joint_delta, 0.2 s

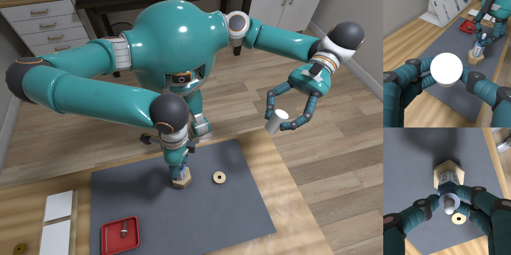R joints 144 65 -97 95 -64 88 88, 525 -150 974, 1 0 -100, -86 51 -1, 16, tips 0 -16 144, 12 17 146, -12 17 146. L joints 91 69 -18 106 -76 70 -97, 551 102 1096, 35 -79 -51, -92 -40 0, 25, tips 0 22 145, 12 -20 146, -12 -20 146. Torso joints 348. Base. Camera 744 -187 1496, -52 18 -84, 35 94 -1

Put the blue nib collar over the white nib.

R517500473500509489762485t500511495i500491497m500492497 L500500499499500500500485t500476490i500521491m500520492 B500500500
